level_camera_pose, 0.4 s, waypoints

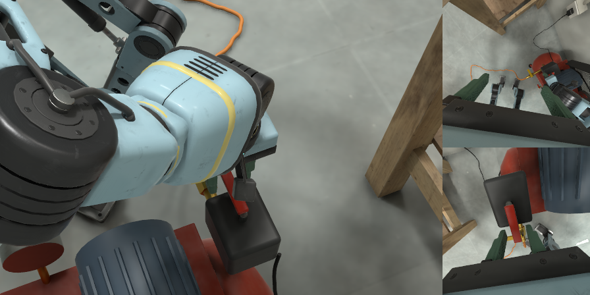R 27 774 402, 0 100 1, -92 0 -39, 40. L 181 454 575, 0 100 0, -39 0 -92, 110. Camera 1374, 2 86 50, 100 -2 0
R507694350500600501408500461040 L545613394500600500461500408110

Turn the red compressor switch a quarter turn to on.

R507691350500600501408501461085 L545614394
